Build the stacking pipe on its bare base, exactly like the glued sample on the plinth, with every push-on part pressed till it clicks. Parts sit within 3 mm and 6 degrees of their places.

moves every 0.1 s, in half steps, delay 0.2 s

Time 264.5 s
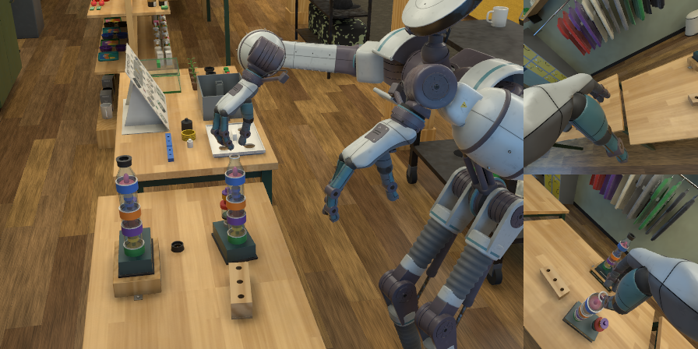C527 R475691669501600498412500452018t522538654i534577655m509576655e497665795 L544660525500600500590500544119t522514652i530370654m506370654e666663526

Rt499506500i500493500m500494500
Rt500506499i500493499m500494499
Rt500506499i500494499m500495499
Rt500505500
Rt500504500
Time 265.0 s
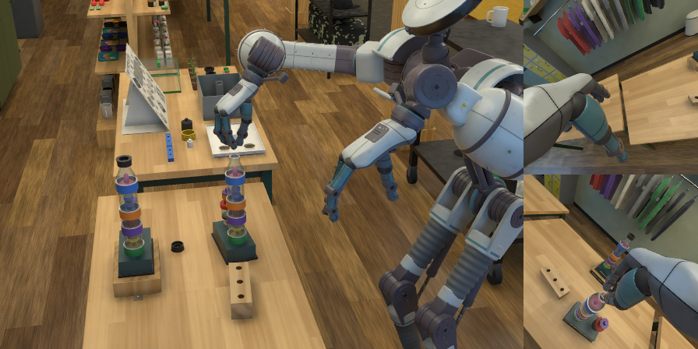C527 R475691669501600498412500452000t521546653i534567655m509566655e497665795 L544660525500600500590500544119t522514652i530370654m506370654e666663526

Rt500499500i499500500
R500502500t500503498i499498499m499498499
R500508500t501507498i499496499m499496499
R500514500t501509497i499495498m499496498
R500514500t501505498i500497499m500498499
R500514500t500501500i500499500m500499500
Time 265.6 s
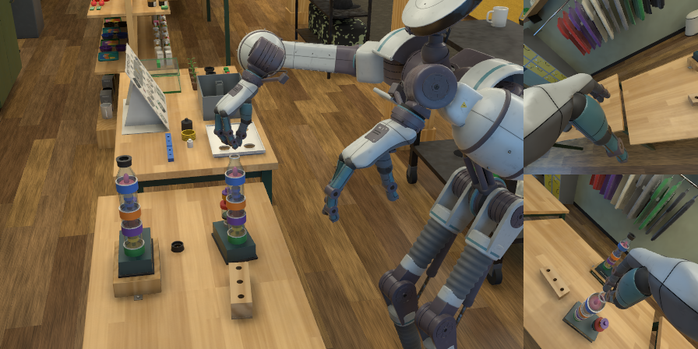C527 R475692669501600498412500452000t521550653i533564654m509563654e497665795 L544660525500600500590500544119t522514652i530370654m506370654e666663526

R500514500
R500514500
R500514500
R500514500t500503499
R500514500
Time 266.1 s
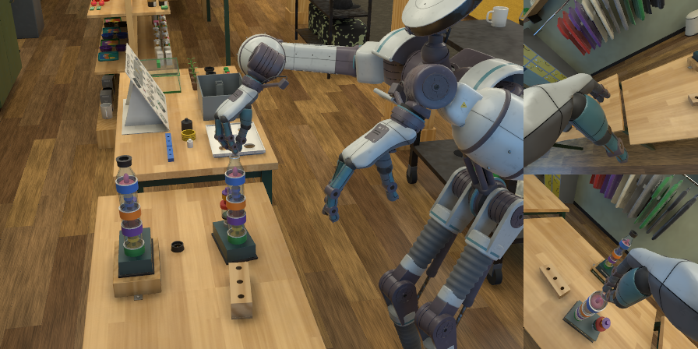C527 R475696669501600498412500452000t521550653i533563655m509563654e497667796 L543660525500600500590500544119t522514652i530370654m506370654e666663526

R498514500
R498514500
R500518500t501505498i499497499m500498499
R498522500
R498526500e502502502
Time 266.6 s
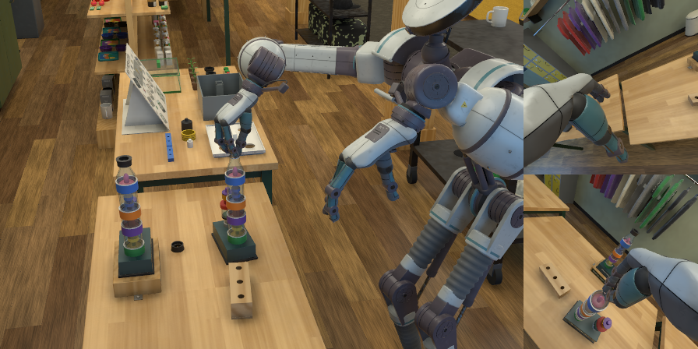C527 R475698669501600498412500452000t521550653i533563654m509563654e497668796 L544660525500600500590500544119t522514652i530370654m506370654e666663526

Ri500498499
R498526500
hold
hold
Rt501508498i499498499m500498499
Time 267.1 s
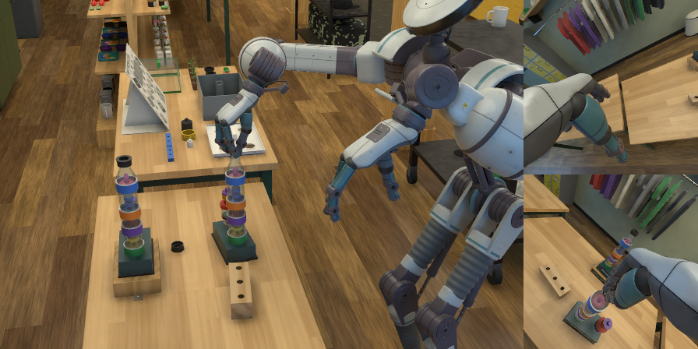C527 R475698669500600497412499452000t521549653i533562654m509562653e498668796 L544660525500600500590500544119t522514652i530370654m506370654e666663526

hold
Rt501510497i499497499m500497499
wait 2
R498516502
R500506502
R500496500
R500490500
R500484500t501508498m499498499
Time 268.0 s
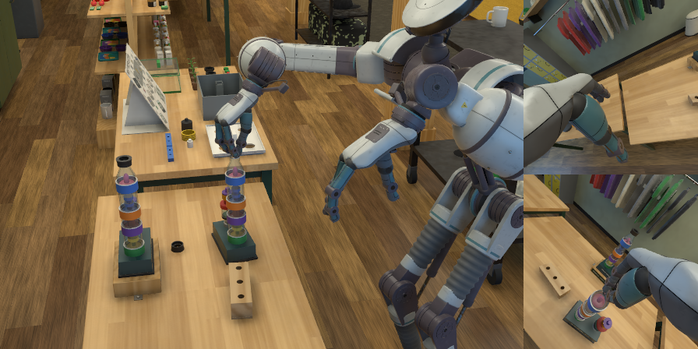C527 R475698669501600498412500452000t521550653i533562654m509562654e497668796 L544661525500600500590500544119t522514652i530370654m506370654e666663526

R502480500
R502476500
R500472500i499497499
R498464500
R500458500
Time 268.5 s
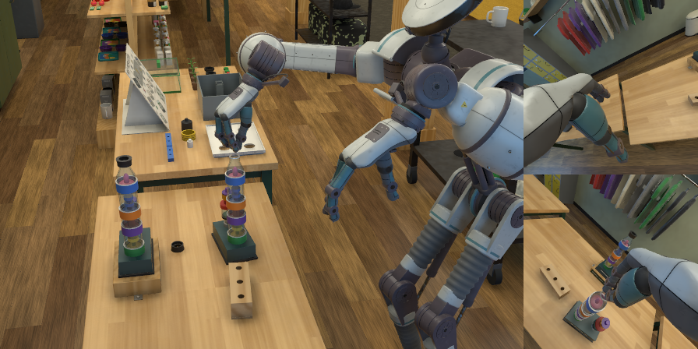C527 R475693669501600498412500452000t521551653i533563654m509562654e497666795 L544660525500600500590500544119t522514652i530370654m506370654e666663526

R500462500e497478495
R500470500t500502500i500499500m500501500
R500482500
Rt500502499
Rt500501499i500500499
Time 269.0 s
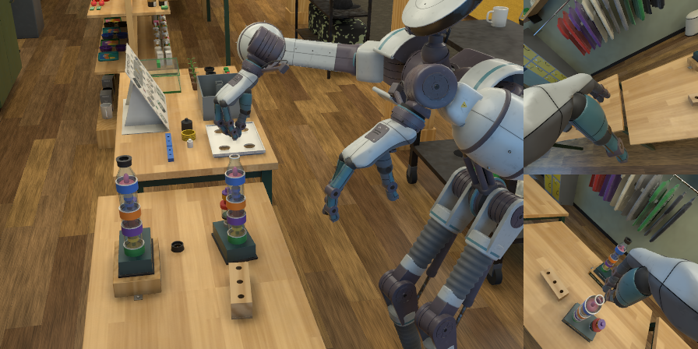C527 R475684669501600498412500452000t521550653i533563655m509563654e496662794 L544660525500600500590500544119t522514652i530370654m506370654e666663526

hold
Rt500503499i500499499m500499499
hold
hold
R500494502t500498500i500503501m501504501
R497486504t500480502i502520503m501522503
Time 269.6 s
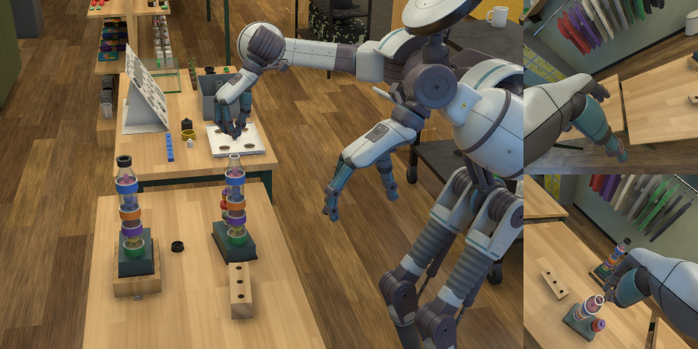C527 R475684669501600498412500452000t521551653i534564654m509564654e496661794 L544660525500600500590500544119t522514652i530370654m506370654e666663526

R493474515t500460502i502535503m502540503
R489468530t500456500i500538500m500540500
R479472553i498527498m499529497
R471482572i498518497
R466492588m499506499e548494575
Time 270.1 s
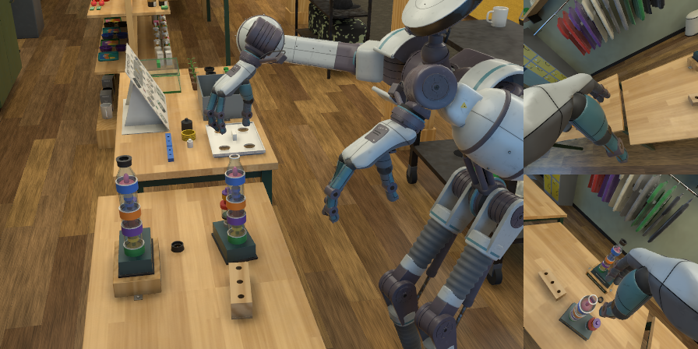C527 R473678673501600498412500452071t521511655i535600657m510604656e497660796 L543661524500600500590500544119t522514652i530370654m506370654e666663526

R464498591
R465500583
R471502572
R476500557
R482500544
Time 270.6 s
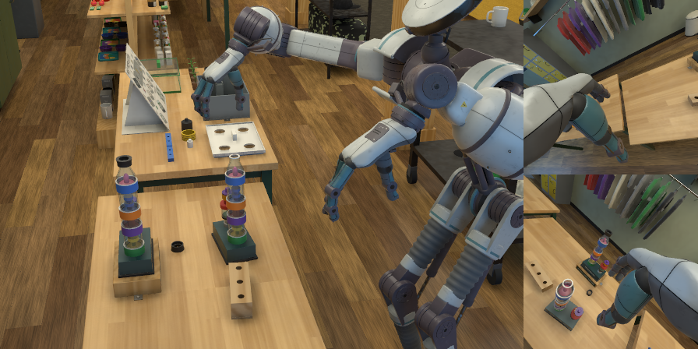C527 R465676696501600498412500452091t521502653i534613654m509613654e509659814 L544660525500600500590500544119t522514652i530370654m506370654e666663526

R489502529
R493500519
hold
R498500502
hold
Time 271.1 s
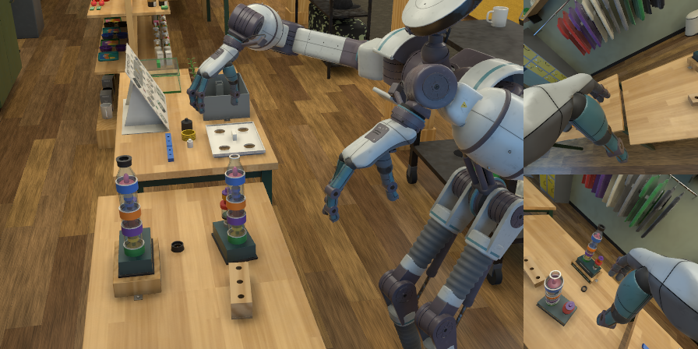C527 R461676705501600498412500452091t521502653i534613654m509613654e516660822 L544660525500600500590500544119t522514652i530370654m506370654e666663526

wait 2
Rt500499501i498502501m500493499
Rt500494501i495508501m498469489
Rt500488500i492513500m498450467
Rt500486498i492512498m500453448
Ri493507498m503473457
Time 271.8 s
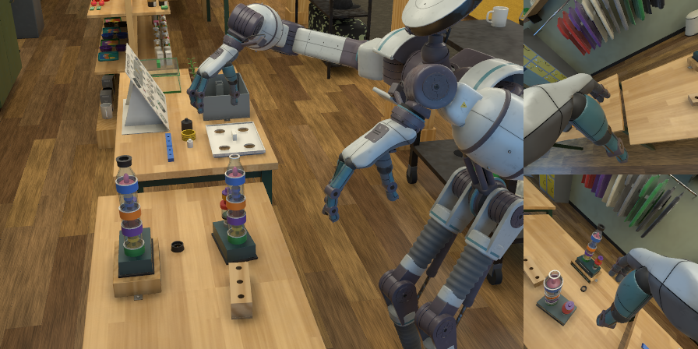C527 R461676705501600498412500452089t521500654i532617655m508602652e516660822 L544660525500600500590500544119t522514652i530370654m506370654e666663526

Rm502491477
Rm500497491
Ri499500500m500499493
Rt500501500i499499500
R498494500498502498500t500504501i499495501
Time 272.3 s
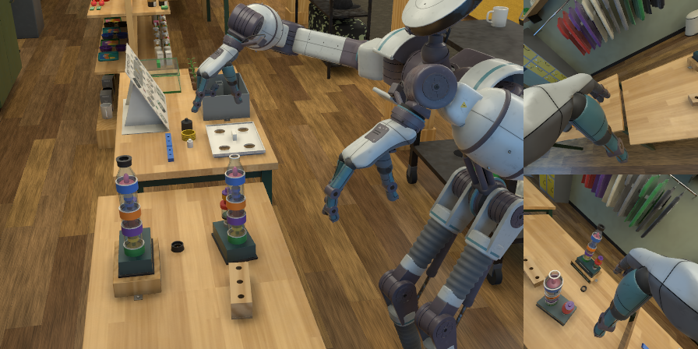C527 R461676705501600498412500452085t521487652i522629653m508555599e516660822 L543660525500600500590500544119t522514652i530370654m506370654e666663526

R496490499496502497500t501508501i500493501
R489502496490504498500t500510501i500491501
R483522493486506498500t500511501i500490501
R477542494483508495500t500511500i500490500
R473556493479508494500t500511500i500489500
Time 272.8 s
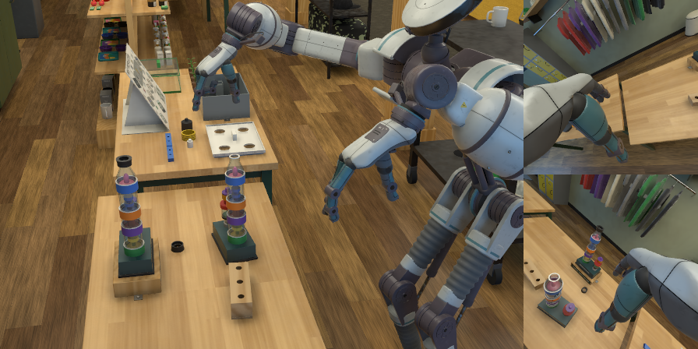C527 R460675704502600494412499453073t522494653i521621654m508554593e516660822 L544660524500600500590500544119t522514652i530370654m506370654e666663526

R469574491475510494500t500510500i500489500e523514520
R466586488473512491500t500510500i500489500
R464596488471512491500t500510500i500489500
R464602488469512493500t500509500i500495500
R461602489469514493500t500502500i500495500
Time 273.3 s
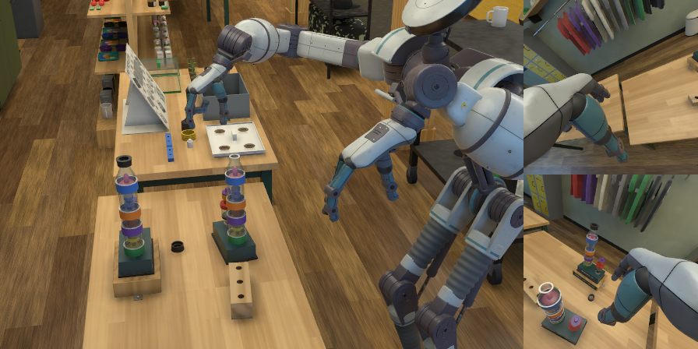C527 R452691701507597475408497462049t521510654i521604655m508554593e520664827 L544660525500600500590500544119t522514652i530370654m506370654e666663526

R462602487469514493500t500502500i500497500
R462602485469514493500t500503500
R464602486469514493500e499526496
R464602488469514493500t500509499i501490499m500500498
R464602486469514493500t500501500i500499500m500501500
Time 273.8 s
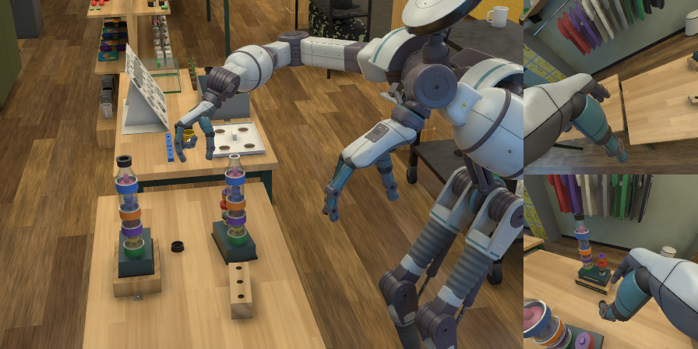C527 R443717696510585449404496474037t522518654i521596655m508554593e523673828 L544660525500600500590500544119t522514652i530370654m506370654e666663526

R466604486469514493500m500500501
R468606486471514493500m500500501
R470604489475512494500
R474600487477510494500
R479590490481510495500
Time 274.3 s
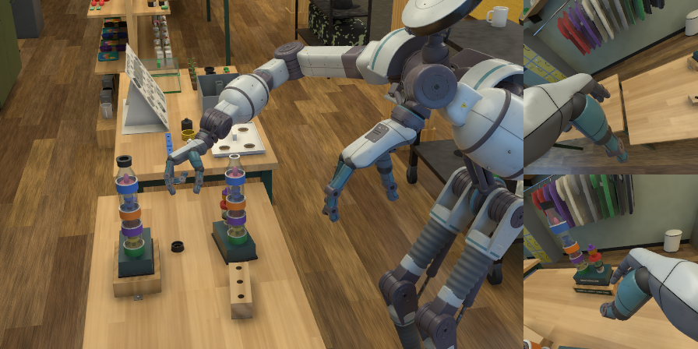C527 R433743691509567427401498486033t522521653i522594655m508554593e521684824 L543660525500600500590500544119t522514652i530370654m506370654e666663526

R485578493486508498500
R489562496492504499500
R492548497496502499500
R496532499498502500500
R500522500
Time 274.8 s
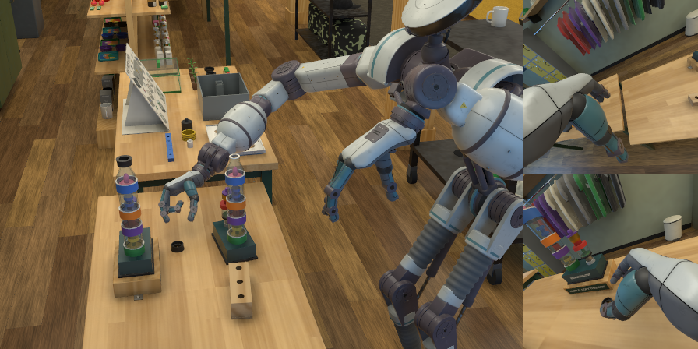C527 R428765689506555417400500493034t522521654i522595655m508554593e520699817 L543660525500600500590500544119t522514652i530370654m506370654e666663526

R498508500
R500504500
hold
hold
hold
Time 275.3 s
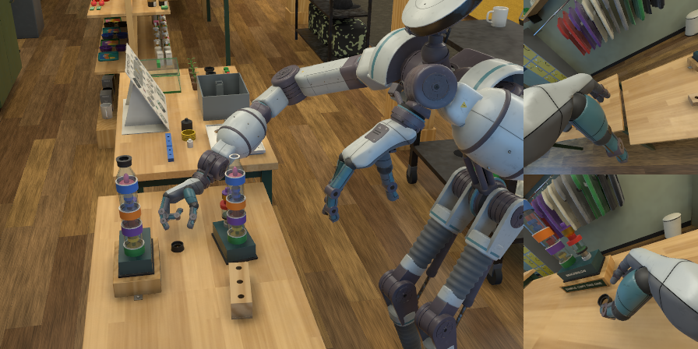C527 R427770689506554416400501494034t522521654i522595655m508554593e520702816 L544660525500600500590500544119t522514652i530370654m506370654e666663526

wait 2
R499504496
R499512492
R498522486
R496528479
R497534471
R500534465
